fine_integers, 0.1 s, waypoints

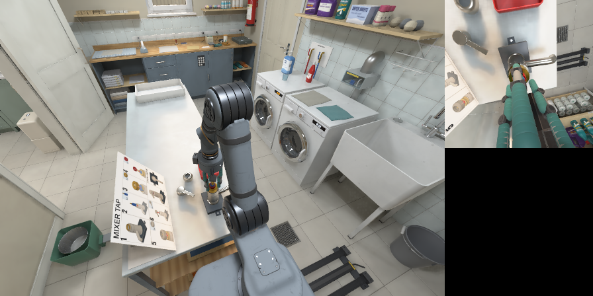R 480 16 1018, 0 0 -100, 50 -87 0, 46. Base. Camera 18 140 1696, 68 -26 -69, -35 -94 0
47968,1561,101804,30340,8105,69,4579,0,0,0

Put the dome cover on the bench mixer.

48066,1592,103732,30354,8079,182,4580,0,67,4
